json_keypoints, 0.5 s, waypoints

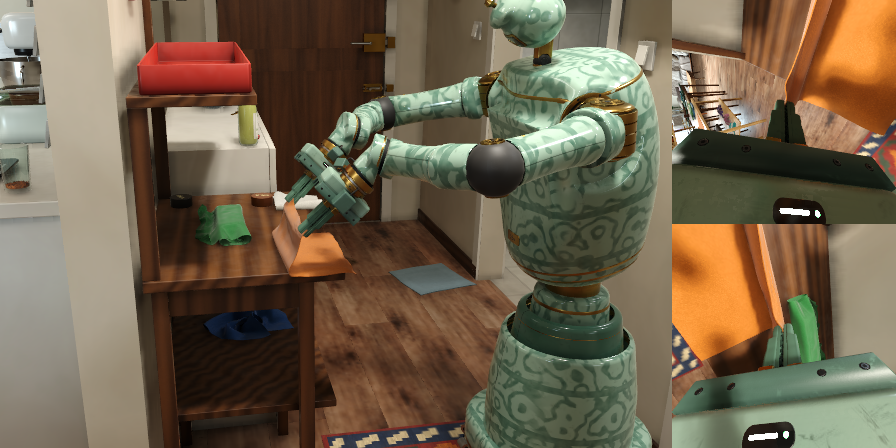R 654 -114 873, 70 15 -70, 70 1 71, 2. L 656 109 876, 73 -6 -69, -69 0 -73, 2. Base. Camera 848 1419 1324, -18 -93 -31, -98 19 0
{"right": {"points": [569.9, -132.7, 956.9, 646.4, -114.3, 865.6, 661.8, -114.1, 881.2]}, "left": {"points": [568.7, 116.7, 957.9, 648.3, 109.2, 867.7, 663.3, 109.2, 883.6]}, "base": [0.0, 0.0, 0.000]}

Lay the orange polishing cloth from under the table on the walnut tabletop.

{"right": {"points": [508.7, -134.1, 907.9, 602.7, -114.8, 835.1, 613.6, -114.7, 852.0]}, "left": {"points": [507.2, 115.8, 904.5, 604.2, 109.2, 833.5, 614.7, 109.2, 850.7]}, "base": [0.0, -0.1, 0.000]}
